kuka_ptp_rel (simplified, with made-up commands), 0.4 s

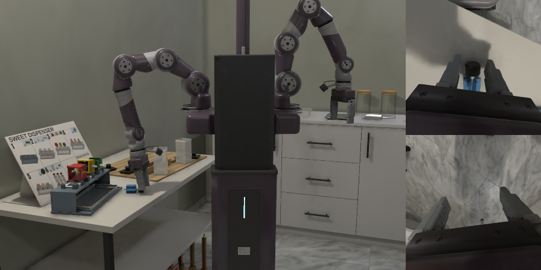R joints 91 -3 21 135 0 27 -25, 53 -416 299, 0 0 -100, 92 40 0, 94. L joints 105 51 34 108 30 -7 -53, -12 406 33, -3 -14 -99, -99 15 1, 45. Torso joints 785. Base. Camera -1833 105 592, 98 3 -19, 3 -100 -1

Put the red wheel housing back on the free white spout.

R: PTP_REL {A1 -0.01, A2 -0.08, A3 -0.01, A4 0.07, A5 0.00, A6 -0.01, A7 0.01}
L: PTP_REL {A1 -0.19, A2 -2.16, A3 -8.15, A4 7.78, A5 2.50, A6 6.14, A7 -4.44}
L: GRIP(68.1)
